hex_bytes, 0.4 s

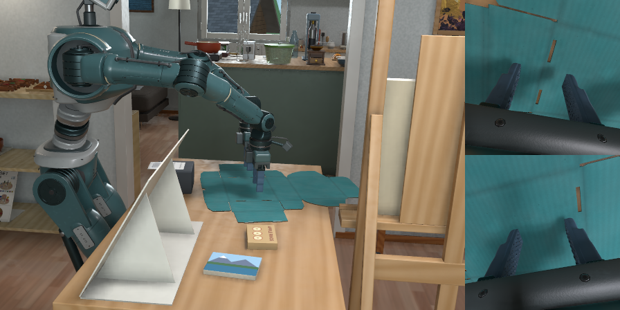R 93 550 1579, -2 100 8, 12 8 -99, 55. L 68 545 1763, 1 100 -8, 13 -8 -99, 54. Base. Camera 590, 1 28 96, 100 -2 0

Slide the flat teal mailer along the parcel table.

7ED7CB94E8007FF80D8127FD7959508007FC81C830800800800
